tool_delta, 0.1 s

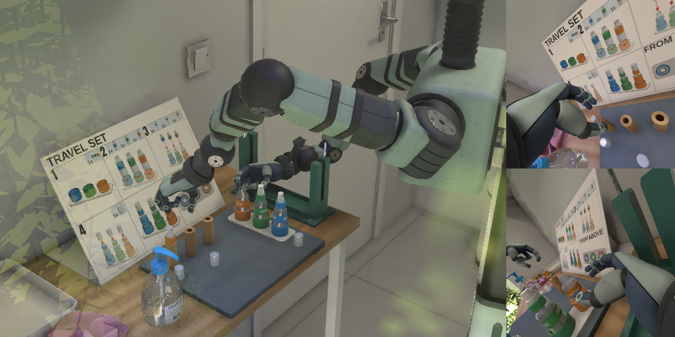R -11 875 1519, -31 10 -94, -95 0 31, 39, tips 12 13 104, 20 66 105, 5 66 105, -8 33 55. L -160 796 1290, 3 98 21, 99 -1 -13, 35, tips 12 -15 104, 20 -62 105, 5 -63 105, -8 -34 55. Base. Camera 953, 0 48 88, 100 0 0

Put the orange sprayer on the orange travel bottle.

R495499502499507500500t500500500i500500500m500500500r500500500 L484480506501480493501t500500500i500500500m500500500r500500500 B500500500
